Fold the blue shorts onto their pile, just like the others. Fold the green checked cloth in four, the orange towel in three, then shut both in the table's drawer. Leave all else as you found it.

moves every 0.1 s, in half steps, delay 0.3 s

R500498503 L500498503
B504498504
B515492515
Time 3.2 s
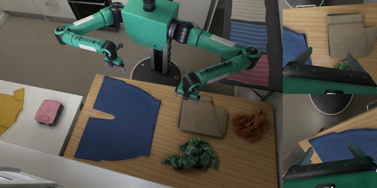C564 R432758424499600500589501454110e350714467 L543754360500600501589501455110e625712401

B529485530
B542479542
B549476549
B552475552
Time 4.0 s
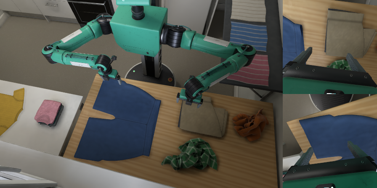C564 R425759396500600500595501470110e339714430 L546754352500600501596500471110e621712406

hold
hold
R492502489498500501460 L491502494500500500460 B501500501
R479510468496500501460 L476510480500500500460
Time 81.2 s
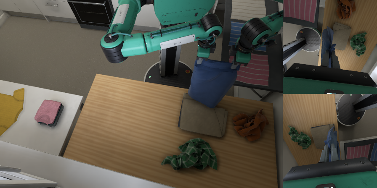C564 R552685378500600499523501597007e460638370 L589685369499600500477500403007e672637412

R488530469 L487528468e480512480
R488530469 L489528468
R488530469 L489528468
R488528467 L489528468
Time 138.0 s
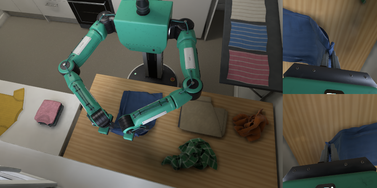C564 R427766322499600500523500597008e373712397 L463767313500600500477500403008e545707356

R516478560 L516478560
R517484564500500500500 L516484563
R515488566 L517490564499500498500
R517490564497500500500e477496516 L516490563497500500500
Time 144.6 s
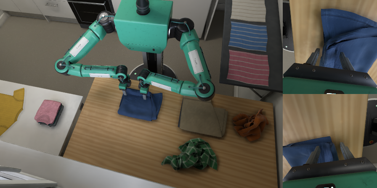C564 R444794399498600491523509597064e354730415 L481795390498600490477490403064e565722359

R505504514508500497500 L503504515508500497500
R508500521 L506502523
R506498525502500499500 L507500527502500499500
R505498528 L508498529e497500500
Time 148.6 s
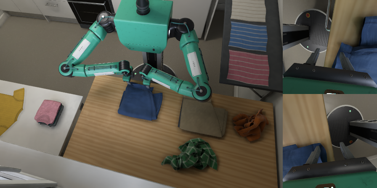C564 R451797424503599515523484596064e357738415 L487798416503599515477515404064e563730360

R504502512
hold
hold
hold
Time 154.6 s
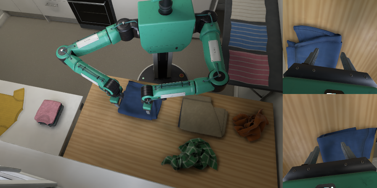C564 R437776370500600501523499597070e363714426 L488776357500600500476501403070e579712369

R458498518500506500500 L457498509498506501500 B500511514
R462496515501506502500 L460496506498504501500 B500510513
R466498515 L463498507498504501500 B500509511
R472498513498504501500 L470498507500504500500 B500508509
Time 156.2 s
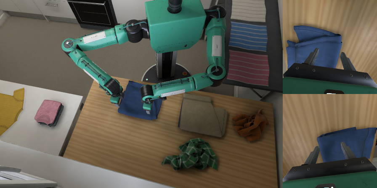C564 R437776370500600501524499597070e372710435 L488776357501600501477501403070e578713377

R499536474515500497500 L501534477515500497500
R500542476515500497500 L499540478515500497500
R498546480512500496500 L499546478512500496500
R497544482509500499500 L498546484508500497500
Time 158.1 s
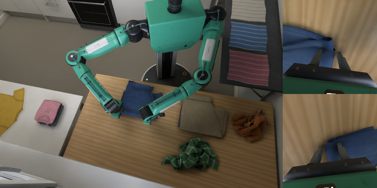C564 R436797359505598520523479595048e378717419 L487798347505598520477521405048e565728382

hold
R502500503 L502500503
R502502503 L502502503
R502504503 L502504503
R502506503 L502504503
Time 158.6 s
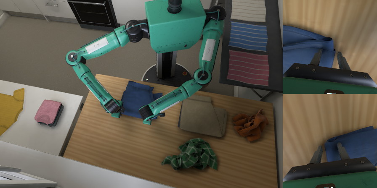C564 R436797359505598520523479595048e378717418 L487798347505598520477521405048e565728382

R501506504 L502504503
R501504504 L502504503
R502504503 L502506503
R502506503 L502506503
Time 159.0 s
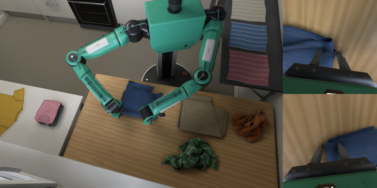C564 R436798359505598520523479595048e378717418 L487799347505598520477521405048e565729382

L502504503
R502504503 L502506503
hold
hold
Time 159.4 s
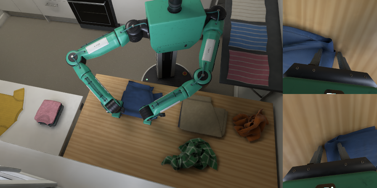C564 R436799360504598519523480595048e378718418 L488800348505598520477520405048e565729382

hold
R502504503502500499460 L502504503502500499460
R502504503502500499460 L502504503502500499460
R502502503502500499460 L502504503502500499460
R500500500500500500490 L502500503500500500490
R498508501500500500495 L503506500500500500495
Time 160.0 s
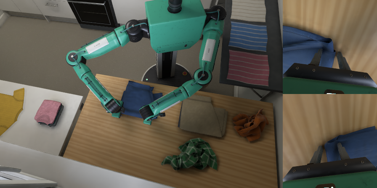C564 R436799360504598519523480595044e378718418 L487800348504598519477520405047e565729382

R498508501500500500493 L500506500500500500493
R497504502500500503495 L501502502500500500495
hold
R498506501
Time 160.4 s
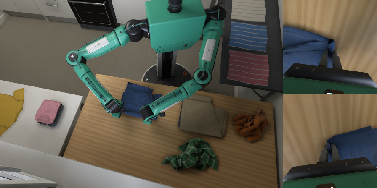C564 R437798360505598520523479595009e378718418 L488800348505598520477521405010e565730382

R498504501500500500500
L502502499
hold
L501504502
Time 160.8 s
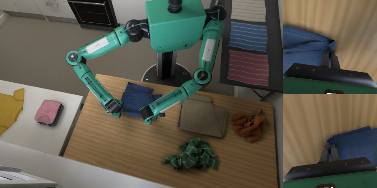C564 R437798360505598520523479595009e378718418 L488800348504598521477521405007e565730382

hold
R498504501
hold
hold
hold
L501502502
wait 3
R500496503 L501494502
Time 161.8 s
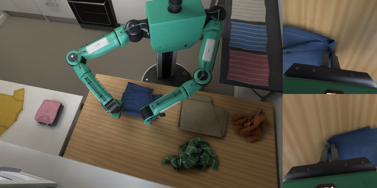C564 R436798360506598520523479595009e378718418 L487800348505598520477521405007e565729382

R502486506498498504500 L502482503497500500500
R504474509 L505468506
R508462511497500502500 L507456510496500501500
R509452516496500501500 L507450513496500501500
R509448516494500502500 L505446514496502501500
R509448516494500502500 L506446515494500502500
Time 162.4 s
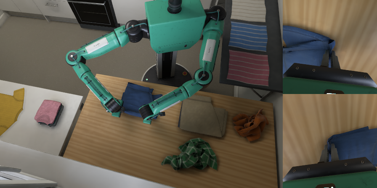C564 R437796360504598520523480595008e378717419 L488797348505598519477520405007e566728381

R507448517494500502500 L507448517494500502500e520468490
R507446517494500502500 L510448517494500502500
R510446517494500502500 L508448519494500502500
R510448517494500502500 L510448520494500502500
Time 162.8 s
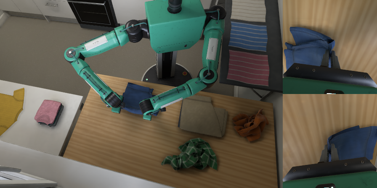C564 R438786363503599516523484596008e376714423 L488786351504599516477516404007e571723379

R508448519494500502500 L510450520494500502500
R510450520496500501500 L511450522494500502500
R511450522496500501500 L511450522494500502500
R512450521494500502500 L511450522494500502500
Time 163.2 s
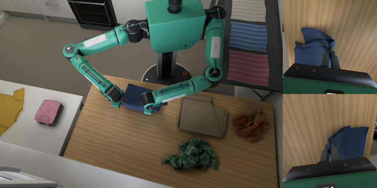C564 R440775366501599511523489597008e374712427 L490776354503599511477511403007e577716377

R514450522494500502500 L512452523494500502500e515470497
R515450524496500501500 L515450524496500501500e516468496
R516452526496500501500e500494503 L516452526496500501500e516470498
R516454526494500502500e499498506 L518452524494500502500
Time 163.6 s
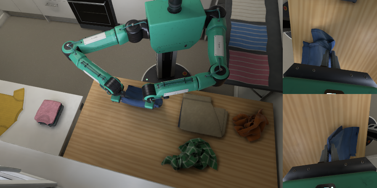C564 R441765370500600507523493597008e373710430 L492766358502600507477507403007e582711376

R518452524494498502500e500496503 L518454524494500502500
R519452526496500501500 L517452527496500501500
R520454525497500500500 L520454528497500500500
R520454525 L520452525
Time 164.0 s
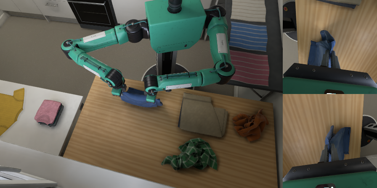C564 R444755375500600503523497597008e373708432 L495756363501600503477503403007e586705376

R522452524 L520452525
R525454524 L523454525498500501500
R526454523 L526454523
R528454522 L528456522
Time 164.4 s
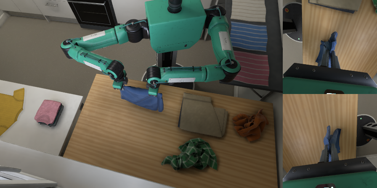C564 R448746380499600500523500597008e373707431 L498746368500600500477500403007e590699376

R531456522 L530456521
R532458521e512482469 L532458521
R534460520e516480464 L534458520e526474506
R532462517 L532462517e526462509
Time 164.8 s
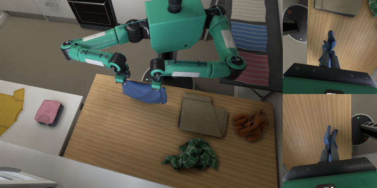C564 R453736384499600500523500597008e374706426 L503737372500600499477499403007e595695376

R528468515 L528466515e525452511
R523474511 L521476512e519466509
R517482510 L515484511e514484505
R509490506 L509490506e504494502
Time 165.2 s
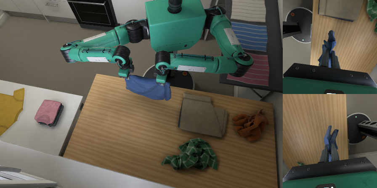C564 R459728388499600500523500597008e377702419 L510729376500600499477499403007e601689378

hold
hold
R502498503498500501500
hold
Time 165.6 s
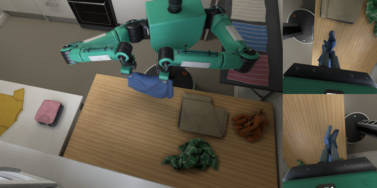C564 R462725389499600500523500597008e379700415 L513725377500600499477499403007e604684379

L504498502500500500500
hold
L502498503
hold
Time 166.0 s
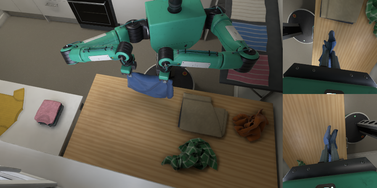C564 R463725389499600500523500597008e380700415 L513725377500600499477499403007e604684379

hold
hold
hold
hold
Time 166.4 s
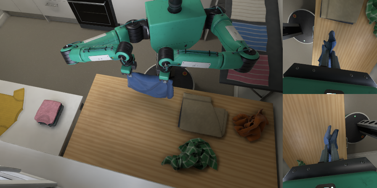C564 R463725389499600500523500597008e380700415 L513725377500600500477500403007e604684379

hold
hold
hold
hold
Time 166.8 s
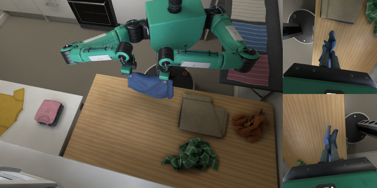C564 R463725389499600500523500597008e380700415 L513725377500600500477500403007e604684379

hold
hold
R513496501 L513496501
R524494500 L526496501
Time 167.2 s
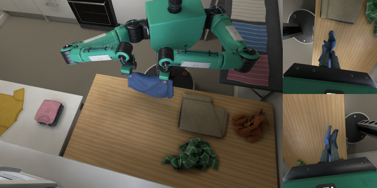C564 R463725389499600500523500597008e380700415 L513725377500600500477500403007e604684379

R540492498 L542494500
R550492498 L552494497
R559492500 L558494498
R563494499499500498500 L562494500
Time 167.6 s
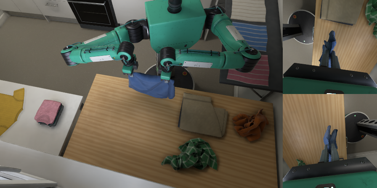C564 R465724389499600500523500597008e381699412 L516725377500600500477500403007e606684379

R563494499 L563492499
R563494499 L563492499
R563494499 L563494499e560492521
R563494499502500499500 L564496500e564472530
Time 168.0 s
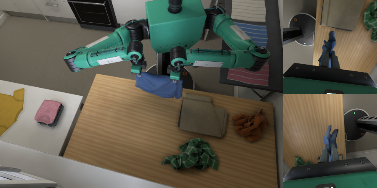C564 R478723388499600500523501597008e389696400 L528724376500600500477500403007e617685381

R562494500 L564494500500500500500e562476532
R563494502 L564494500e560496528
R562496500 L563496499e555510525
R563496499 L564498500e553512526
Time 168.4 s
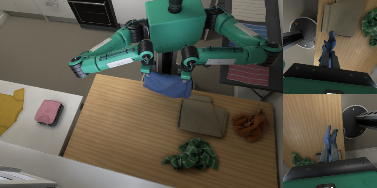C564 R491723387500600500523500597008e400693388 L541724376500600499477500403007e630683386

R564498500 L563498502e554512527
R564498503 L563496502e554512530
R562498504e559484470 L564498503e552512531
R561498503499502498500 L562498504
